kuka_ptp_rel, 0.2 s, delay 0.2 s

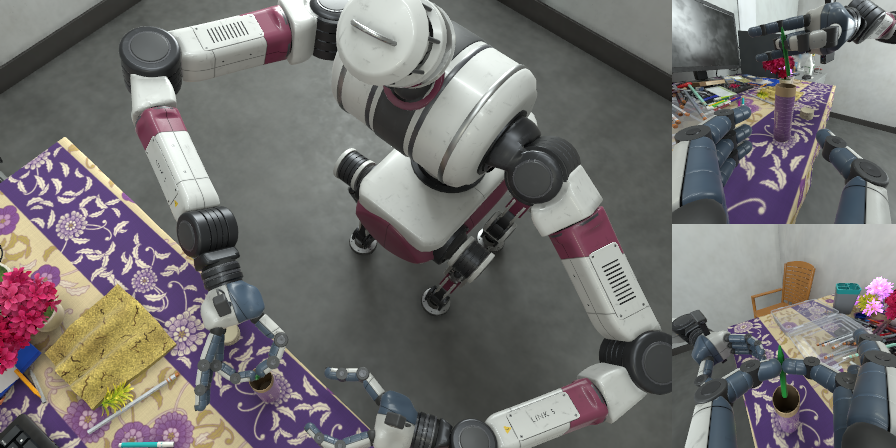R joints 142 24 77 96 -112 -11 124, 762 127 930, 43 85 -31, 89 -45 0, 0, tips 0 -12 128, 23 82 143, 0 6 130, -23 83 143. L joints 71 66 142 104 151 37 -173, 708 214 835, 44 -90 -7, -90 -44 0, 75, tips 0 47 145, 23 -45 147, 0 -45 147, -23 -45 147. Torso joints 7. Camera 790 326 1757, -32 -31 -90, -68 73 -1

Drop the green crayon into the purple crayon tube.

R: PTP_REL {A1 -1.87, A2 -0.55, A3 0.65, A4 -0.43, A5 -1.64, A6 0.09, A7 -0.01}
L: PTP_REL {A1 -0.02, A2 0.04, A3 0.03, A4 0.06, A5 0.02, A6 -0.02, A7 0.00}
L: GRIP(75.3)
